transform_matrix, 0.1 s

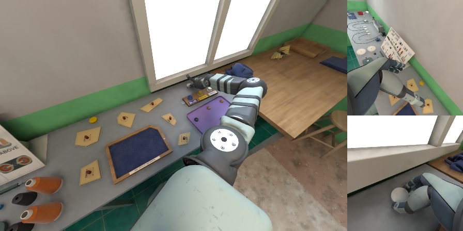R 453 -676 12, 61 6 -79, 9 -100 -1, 24, tips 13 13 105, 13 63 105, 6 36 60, -8 34 53. L 467 123 506, 48 -68 -56, -56 -73 40, 81, tips 13 10 103, 18 -89 104, 3 -89 105, -11 -90 102. Base. Head -50 54. Camera 100 -58 587, 38 -45 -81, -77 -64 0
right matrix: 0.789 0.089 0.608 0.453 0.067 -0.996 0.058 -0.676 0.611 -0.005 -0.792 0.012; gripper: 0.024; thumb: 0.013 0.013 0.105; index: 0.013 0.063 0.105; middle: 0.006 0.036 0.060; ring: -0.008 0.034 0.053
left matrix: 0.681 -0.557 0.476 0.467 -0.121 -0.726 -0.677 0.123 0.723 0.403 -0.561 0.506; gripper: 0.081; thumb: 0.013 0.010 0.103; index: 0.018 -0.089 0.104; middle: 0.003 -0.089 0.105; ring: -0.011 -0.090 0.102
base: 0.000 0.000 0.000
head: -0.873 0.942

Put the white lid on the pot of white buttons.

right matrix: 0.789 0.089 0.609 0.449 0.067 -0.996 0.058 -0.677 0.611 -0.005 -0.791 0.018; gripper: 0.009; thumb: 0.014 0.029 0.102; index: 0.015 0.049 0.102; middle: 0.006 0.036 0.058; ring: -0.008 0.034 0.051
left matrix: 0.680 -0.558 0.476 0.467 -0.121 -0.725 -0.678 0.123 0.724 0.403 -0.560 0.506
